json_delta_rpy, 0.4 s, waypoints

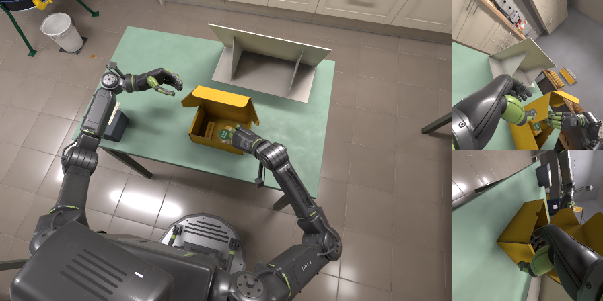R 511 -125 64, 58 -2 -81, 4 100 0, 35, tips 14 22 125, 21 71 126, 4 71 125, -13 70 121, -28 72 110. L 599 149 173, -33 -94 -12, -95 32 6, 28, tips 15 -25 125, 21 -68 126, 4 -68 125, -13 -69 121, -27 -71 109. Base. Camera 165 -174 909, 32 12 -94, 24 -97 -4

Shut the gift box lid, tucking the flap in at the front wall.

{"right": {"position": {"x": -28.4, "y": -14.0, "z": 48.9}, "rotation": {"roll": 2.5, "pitch": 3.5, "yaw": -2.5}, "thumb": {"thumb_x": 0.0, "thumb_y": -0.6, "thumb_z": 0.0}, "index": {"index_x": 0.5, "index_y": -0.2, "index_z": 0.0}, "middle": {"middle_x": 0.0, "middle_y": 0.2, "middle_z": 0.0}, "ring": {"ring_x": -0.2, "ring_y": 1.9, "ring_z": -0.2}, "little": {"little_x": -0.1, "little_y": 1.9, "little_z": 0.1}}, "left": {"position": {"x": 8.4, "y": -14.0, "z": 8.1}, "rotation": {"roll": 0.3, "pitch": 0.5, "yaw": -5.1}, "grip": 0.28, "thumb": {"thumb_x": 0.1, "thumb_y": 0.2, "thumb_z": -0.3}, "middle": {"middle_x": 0.0, "middle_y": 0.1, "middle_z": 0.0}, "little": {"little_x": -0.1, "little_y": -0.1, "little_z": 0.0}}, "base": {"forward": -0.2, "left": 0.0, "turn_left": 0.0}}
